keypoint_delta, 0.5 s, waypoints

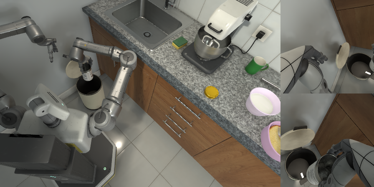R -336 1031 806, -7 98 -18, 27 19 94, 71, tips 12 10 134, 25 95 135, 7 98 136, -11 93 131. L -517 906 806, 4 97 -24, 17 -24 -96, 104, tips 9 10 133, 25 -112 135, 6 -113 135, -11 -113 132. Camera 1744, 7 86 50, 100 -8 0

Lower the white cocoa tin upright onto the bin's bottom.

R460660602501503516493497488t500526497i499483499m500492500r500497500 L500500500500500500500500500t500500500
